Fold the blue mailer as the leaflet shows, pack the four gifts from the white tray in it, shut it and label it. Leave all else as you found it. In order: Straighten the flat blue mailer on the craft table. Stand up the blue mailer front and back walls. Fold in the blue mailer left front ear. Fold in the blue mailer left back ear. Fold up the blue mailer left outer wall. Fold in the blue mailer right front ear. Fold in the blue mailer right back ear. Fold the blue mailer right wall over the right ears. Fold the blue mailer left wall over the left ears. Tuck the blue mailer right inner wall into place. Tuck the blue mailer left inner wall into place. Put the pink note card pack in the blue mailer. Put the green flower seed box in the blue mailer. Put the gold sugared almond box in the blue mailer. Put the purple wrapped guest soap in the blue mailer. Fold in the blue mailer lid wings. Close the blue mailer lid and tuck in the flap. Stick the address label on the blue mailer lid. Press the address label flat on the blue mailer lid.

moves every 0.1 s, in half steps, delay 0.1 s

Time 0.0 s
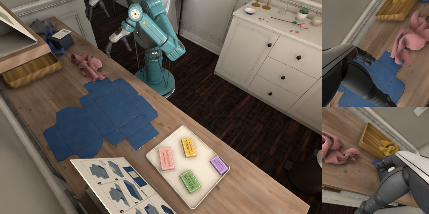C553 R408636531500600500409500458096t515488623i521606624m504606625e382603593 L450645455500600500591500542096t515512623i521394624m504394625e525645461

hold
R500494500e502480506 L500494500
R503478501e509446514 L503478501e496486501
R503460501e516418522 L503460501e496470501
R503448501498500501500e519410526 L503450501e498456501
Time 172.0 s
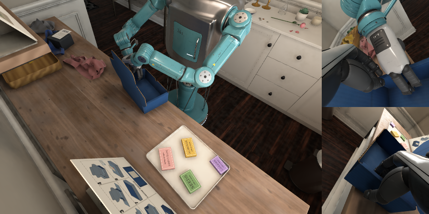C553 R472681447502600497557497418027t515526625i521568626m504568626e457655535 L466664433492600506581510442008t515465625i521442625m504442625e554639400

L569500428499528498500t500504500i500496500m500496500
L571500427499530498500t500502500i500498500m500497500
L572500429497530499500t500505500i500495500m500494500
L574500428497528497500t500502500i500498500m500498500
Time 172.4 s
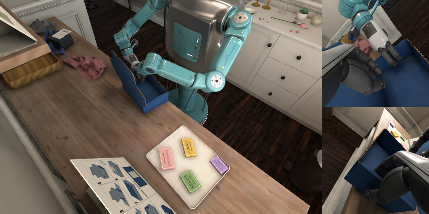C553 R472681447502600497557497418027t515526625i521568626m504568626e457655535 L481664418493600506567509426015t515468625i521438625m504438625e566639392

L574504430497524497500t500507500i500493500m500494500
L577506433497518497500t500502500i500498500m500499500
R500498500 L582512440496510495500t500507500i500494500m500494500
R500496500t500499500i500501500m500501500 L578518448496504495500t500502500i500499500m500498500
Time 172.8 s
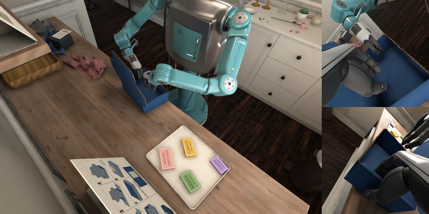C553 R472681447502600497557497418027t515526625i521568626m504568626e457655535 L497665404496600504557506418025t515473625i521433625m504433625e578638386

R500494500 L549536468t500506500i500494500m500493500
R500494500i500501500 L517552488t500501500i500498500m500498500
R498496501500502500500 L502562499499500498500t500503500i500497500m500497500
R498496501 L501560502
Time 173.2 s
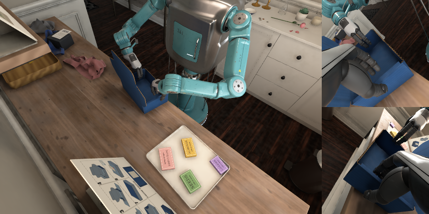C553 R471680447502600497556497417029t515525625i521569626m504569626e456654534 L504675400498600503557504418033t515477625i521429625m504428625e584641387

L500538500
hold
hold
Rt500504500i500496500m500496500 Lt500496500i500503500m500503500
Rt501505499i500497499m500498499 Lt500494500i500505500m500505500
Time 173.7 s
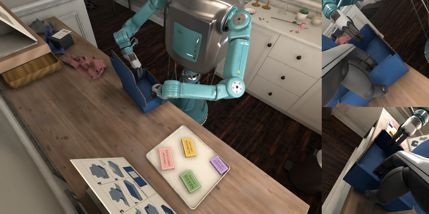C553 R471680447502600497556497417029t515525625i521569626m504569626e456654534 L504680400498600503557504418035t515478625i521428625m504428625e584643388

Rt502515496i499491497m500495498 L500500500t500494500i500505500m500505500
Rt500502500i500499500m500499500 Lt500499500i500502500m500502500
Rt501508498i500494499m500496499 Lt501493498i499505499m500502499
Rt501514495i500490497m500494498 Lt500499500i500502500m500502500
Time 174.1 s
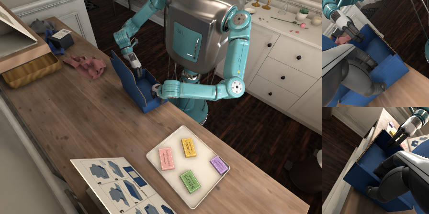C553 R471680447502600497556497417015t516534623i521563624m504565625e456654534 L504679400498600503557504418025t515473625i521433625m504432625e584643388

Rt502519493i499487496m500492498 Lt500495499i500503499m500502499
Rt501510497i499493498m500496499 Lt501490497i500506498m500504499
Rt500506498 Lt500499500i500502500m500504500
Rt502516493i500488495m501496498 Lt500504501i500501501
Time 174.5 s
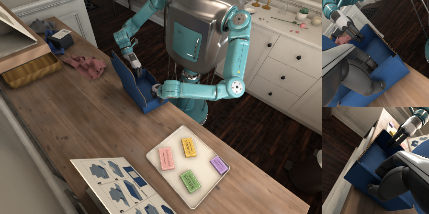C553 R471680447502600497556497417006t516539622i520559624m504560624e456654534 L504680400498600503557504418014t516467623i521439624m504436624e585643388

Rt503522490i500485494m501494497 Li500496501m500503501
Rt503523490i500484494m500492498 Lt500497500i500501500m499500500
Rm500492498 Lt501483495i499509497m500504498
Rt502523489i498483493 Lt503472490i499517494m500508496
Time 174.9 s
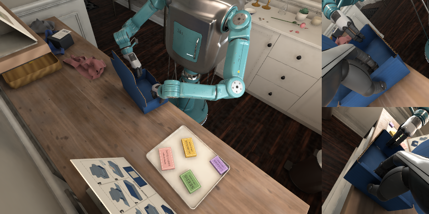C553 R471680447502600497556497417004t516540622i522558624m504559624e456654534 L504679400498600503557504418017t516470624i521437625m504437625e584643388

R497500497t502523490m501492497 Lt503471488i499518493m501510496
R489500487500496500500t502521491i499486494m500493497 L493500498500496500500i500515494m500509497
R478500478500490500500t502519492i501487495m500494497 L487500492500492500500t503477490i500515494m500506498
R472500471499488498500t502518493i500489496m500495498 L484498488500490500500
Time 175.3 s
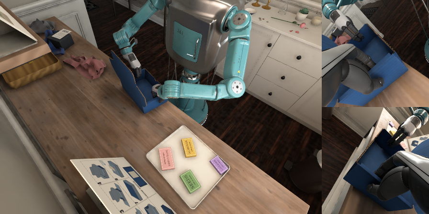C553 R470680446501600497558497418004t516538623i521557624m504558624e455653532 L503680399498600503558503419003t516462622i521443623m504443623e584642388

R469500470499490498500t502516493i499490496m500496498 L484498488500490500500
R470500472500490500500t501515494 L484498490500488500500t502479491i498513495
R472500471500490500500t501514495i500491497m500497499 L484498490501488502500t501481492i498511495m500504498
R471500469500490500500t501515495 L486498488501490502500t501483493i499510496
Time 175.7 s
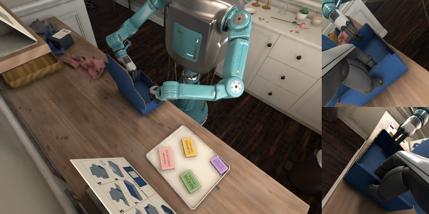C553 R463680440502600498564497423005t516538623i521557624m504558624e454651525 L500680396498600502565503424003t516462623i521444624m504443623e583642388

R471500469500488500500t501516494 L486500488500490500500t502484494i500509497m500503499
R471500469498488501500 L484500488500488500500t502485494
R473500473498490501500t501513495i499492497 L484500490500490500500t501486495i499508497
R484500482 L487498494501494502500t501487495
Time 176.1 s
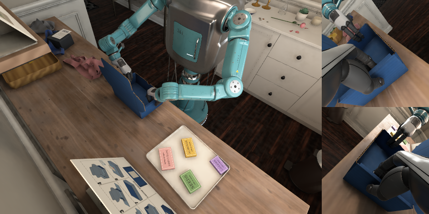C553 R457680434503600498570496428005t516538623i521557624m504558624e453647517 L498680393498600502570503429004t516462623i521443624m504443624e581642388

Rt501510497i499494498m500498499 Lt501490497i500505498m501502499
R501500497t500503499i500498500m500499500 Lt500497499i500502500m500501500
Rt500499500i501500500m500501500 Lt501500500i501499500m500499500
Ri501501500m500502500 Lt500501500i500499500m499498500
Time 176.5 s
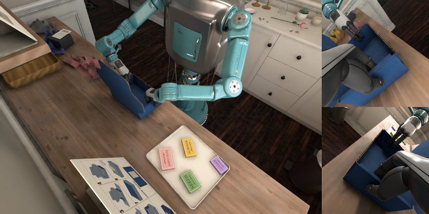C553 R456680433502600497571496429006t516537623i521558625m504559625e453647516 L497680393497600502571504430006t516464623i521443625m504442624e581642388

Rt500499500i500502500m500502500 Lt500501500i500498500m500498500
Rt500499500i500503500m500503500 Lt500500499i500498500m500498500
Rt500497500i500504500m500503500 Lt500501499i500497500m500497500
Ri500502500
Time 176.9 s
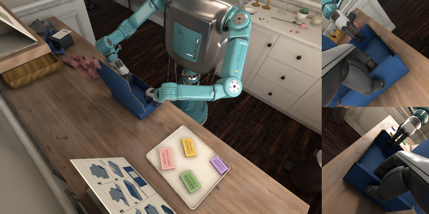C553 R456680433502600497571496429011t516535623i521560625m504561625e453647515 L496679393497600502571504430013t516468624i521439625m504439624e581642388

Li500499499m500498499
Rt500497500i500501500m500501500 Lt500499499
Rt500495501i500504501m500503501 Lt500503500i500497500m500496500
Rt500490501i500510501m500509501 Lt500510500i500490500m500490501
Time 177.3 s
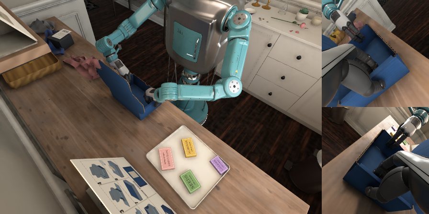C553 R456680433502600497571496429017t516531623i521562625m504563625e453647516 L496679393497600502571504430017t516469623i521436624m504436623e581642388

Lt500511501i500489500m500490501
Rt499494500 Lt500507501i500490500m500495501
hold
Li500500501
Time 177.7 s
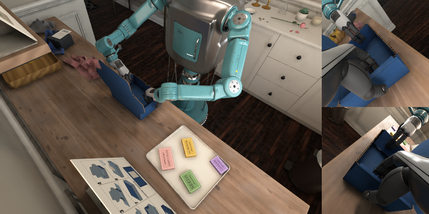C553 R456680433502600497571496429034t515523624i521572626m504572626e453647516 L496679393497600502571504430038t515479624i521424624m504427625e581642388

Rt500499500 Li500504501m501501501
hold
R500492500 L502494499
R500454500 L502454499
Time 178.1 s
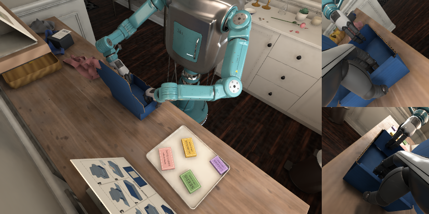C553 R456680433502600497571496429035t515522624i521572626m504572626e453647515 L497679393497600502571504430037t515479624i521427626m504427626e581642388

R501414502t500497500i500503500m500502500 L503414503500498500500t500503501i500497500m500496500e499464477
R512410519501510502500t500494500i500506500m500506500 L518410515499490498500t500505501i500495500m500494500
R528430541503522501500t500498500i500502500m500502500 L537430530499480496500t500503500i500498500m500497499
R542452560504532501500t500494500i500505499m500506499 L554450546499470498500t500506500i500494500m500495500
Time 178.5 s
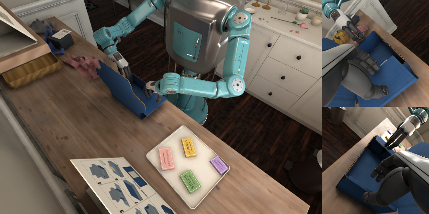C553 R457664436501600498567497426043t515518624i521576626m504576626e449643518 L499664395498600502575503434044t515482625i521424626m505423626e585636384

R548462571504536501500t500498500i500502499m500502499 L564462555499464498500t500501500i500499500m500499500
R551468576503538501500t500493500i500507500m500507500 L569468558499462496500t500506500i500494500m500494500
R548472571502536499500t500489500i500511500m500511500 L563470553499464496500t500510500i500490500m500490500
R531484545502524499500t500485500i500515500m500515500 L541482535501476497500t500515500i500485500m500485500
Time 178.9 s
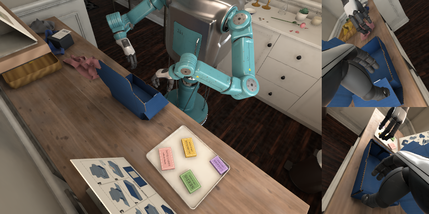C553 R467656450499600499546499411053t515513624i521581625m504581625e448645533 L513656406499600499589500455053t515487625i521419626m504419626e600635383

R511494515
hold
hold
hold
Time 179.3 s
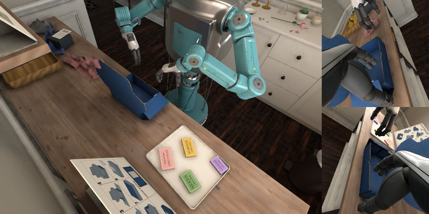C553 R470655454500600500539500408079t515500624i522594625m504594625e448645534 L516655409500600500592500462079t515500625i521406626m504406626e601635383

hold
L500500500
hold
R500498500
hold
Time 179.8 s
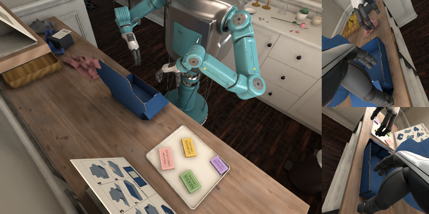C553 R470655454500600500539500408080t515500624i522594625m504594625e448645534 L516655409500600500592500462080t515501625i521406626m504406626e601635383

hold
hold
R494510460498490501500 L500504487508506512500
R485520419497482503500 L498508475514512523500t500495500i500503500m500502499
R482526397497478505500 L500512466517514528500t500499500i500501500m500501500
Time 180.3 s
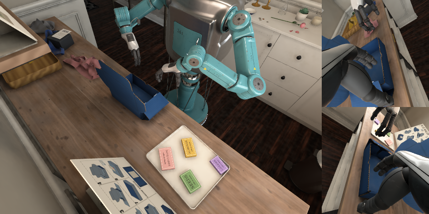C553 R469656449500600499543499410080t515500624i522594625m504594625e449645527 L516655408495600504591506459079t515501625i521406626m504406626e606636384

R480524397497478505500 L498512467518514530500t500494500i500504500m500502500
R481524401495478504500 L499512469518514530500t500502500i500499500m500500501
R483526400495478504500 L498512467518514530500t500501500i500499500m500501500
R492530402495482506500 L498514467518512530500
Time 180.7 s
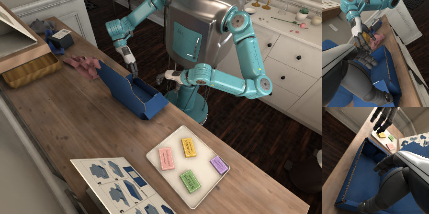C553 R465661428497600497557499418080t515500624i522594625m504594625e452642509 L515657402475595518582531452075t515498625i521408626m504407626e613640387

R499536410495486506500 L496514468517512528500t500501500m500500499
R501558443497492503500 L497514470517514528500t500497500i500502500m500501500
R497580476 L497514470517514528500t500500499i500501500m499500500
R496590495 L497514470517514528500t500498500i500502500m500502500
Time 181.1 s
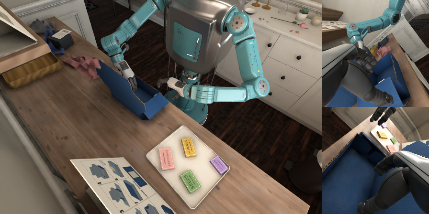C553 R464671412496600496564500423080t515500624i522594625m504594625e457642499 L514660395458584534569554451074t515498625i521408626m504408625e611647392

R497586499 L494516468517514528500t500501500i500499500m500499500
R497564499 L488534456512510519500t500501500m500499500
R497540499 L481552447506504511500t500500499i500499500m500501500
R500526500 L476564472507502510500t500499500i500501500m500501500
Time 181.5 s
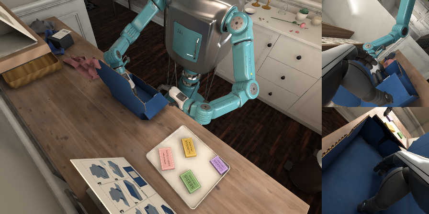C553 R463687412495600495564499423080t515500624i522594625m504594625e460646500 L511665387448572546554569453075t515498625i521408626m504408625e601651393

R500522500 L475564506511500513500t500501500i500500499m500500501
R500514500 L472542524509500510500m500499500
L469514527t500497500i500502500m500503500
Ri499501500 L466496525494500495500m500501499
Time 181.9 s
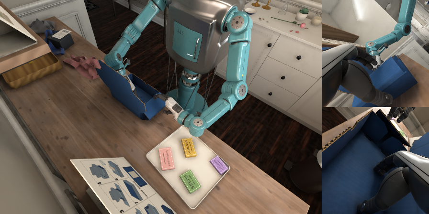C553 R464689412495600494564499423081t515498624i522594625m504594625e461647500 L506674389443564551548576457075t515498624i521408625m504408626e593655397

L467490527487498485500t500488501i500508501m500503500e504492492
L469490527483498480500t499500500i500506500m500504500e505484484
Rt501502501 L470494524481500479500t500502500i500507500m500508500
L473502521484500482500i500509500m500512500
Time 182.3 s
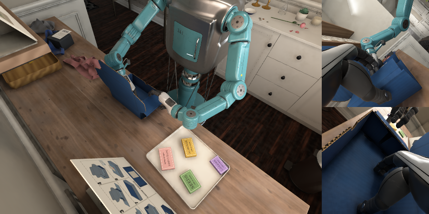C553 R464689412495600494564499423081t515498624i521593625m504594625e461647500 L499673394450575544556567450064t515494625i521415626m504413625e593653395

Ri499502501 L476506518487500485500i500505500m500505500
R499516503 L481506514484500482500i500504500m500505500
Rt501503500 L485504511481500479500t500493500i500502499m500500499
Rt501501500i500503499 L489506506480500477500t501482500i500508499m500504499
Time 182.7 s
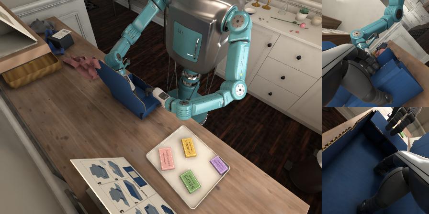C553 R464689412495600494564499424080t515499625i521594626m504594625e461647500 L495674398461586534564552443061t515498624i521422626m504421625e591650393

Rt500505501i500499500m501498501 L493510504479500475500t501479499i499510498m500504499
Rt500510501i500496500m501497500 L495512504478500476500t501474497i499513498m500506499
Rt500511501i500495500m500497500 L495514504478500476500t501475496i499513497m500506499
L496520501479500475500
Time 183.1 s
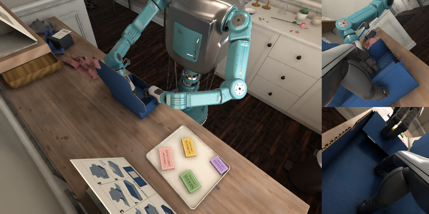C553 R464689412495600494564499423079t515499625i521594626m504592625e461647500 L495677398477595520571530437035t515481624i520433624m504426624e588646389

Rt501509500i500496500 L498524501480500477500t502473492i500517495m500514498
Rt501506500m500501500 L501528497483500478500t502476492i500516496m500514498
Rt501504500i500498500 L503532497486502483500t501478493i500515496m500512498
Rt501502500m500502500 L501522497493502490500t501483494i500511497m500508499
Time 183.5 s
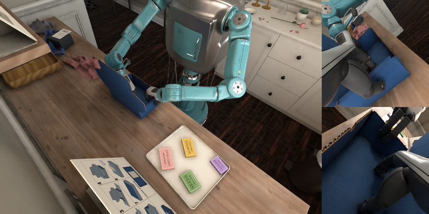C553 R463689412495600494564499423075t514501624i521591625m504592625e461647500 L497681396493600506575509434006t516465621i520446621m504441622e584642388

Ri501501500 L502516499496500493500t501484495i499513496m500506499
Rt501501500 L502512499t501483494i499515494m500506499
Rt501500500i501502500m500501500 L504512499t501481493i499517493m500507498
L503512497499502498500t501479493i499518493m501507498
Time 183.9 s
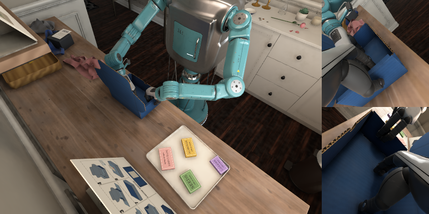C553 R463689412495600494564499423076t514501624i521591625m504593625e461647500 L497681396496600502575504434004t516465621i521446623m504445622e584642387

Lm501508498
Rt501499501
hold
Lt500478491m500507496
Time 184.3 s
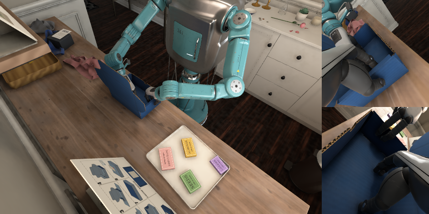C553 R463689412495600494564499423077t514501624i521592625m504594625e461647500 L496680396496600502575504434003t517465622i525447624m505446624e583642387

hold
hold
R499470504
R499430504501498497500t501504500i500498500m500495500 Lm500508495
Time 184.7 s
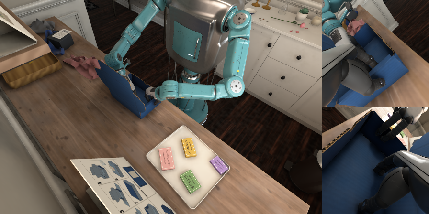C553 R464687412495600496564500423078t514501625i521593625m504594625e460646500 L496681396496600502575504434003t517465622i525447624m505446623e583642387

R509418489497500497500t501515500i500491501m500491500
R519446479498502494500t501521499i500487500m500490499
R524464471498504492500t500498499i500497500m500498500 L506514498
R526470471498506492500t500496499i500497499m500496500 L506512498
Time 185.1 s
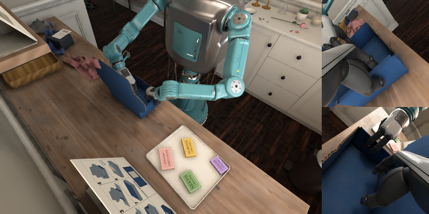C553 R467674409498600494563496423053t515516625i521582626m504584625e459642497 L496680396497600502575504434003t517465622i525448624m504447623e583642387

R526470471498508494500t500499500i500493500m500491501 L506510500
R526470469498506494500t500511500i500488500m500488500
R526470469498506492500t500512500i500488500m500488500 Lm501509494
R528472468498506492500t500504500i500494500m500495500 L504510499
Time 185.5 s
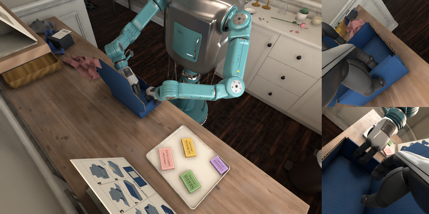C553 R473668402503600492559492420040t515518624i521573626m504573625e461640491 L497680396497600502575504434003t517466623i525448624m505447623e583641387

R537478457498506494500t500503500i500494500m500495500
R548490445499504496500t500503500i500495500m500495500
R553506437t500504500i500494500m500495500
R550522440t500505500i500494500m500495500e532470454
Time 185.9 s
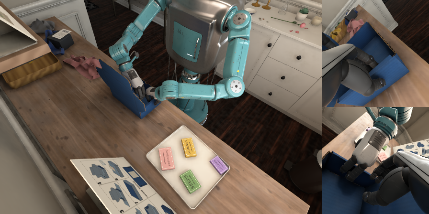C553 R482665392506599492556490418029t515522624i521566626m504567625e468636483 L497680396497600502575504434003t517466623i525448624m506447623e583641387

R530518461t500505500i500494500m500495500e514476472
R508508487t500505500i500494500m500495500
Rt500505500i500494500m500495500 Lt500479491
Rt500505500m500495500
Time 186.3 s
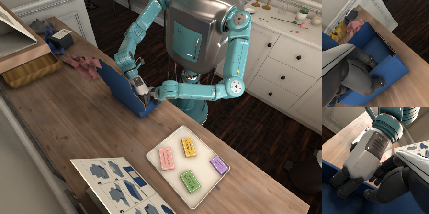C553 R486667387506599491556490418017t515528625i521558626m504561625e470633479 L497680396497600502575504434003t517466623i525448624m506447623e583642387

Rt500505500m500495500
Rt500505500
Rt500505500
hold
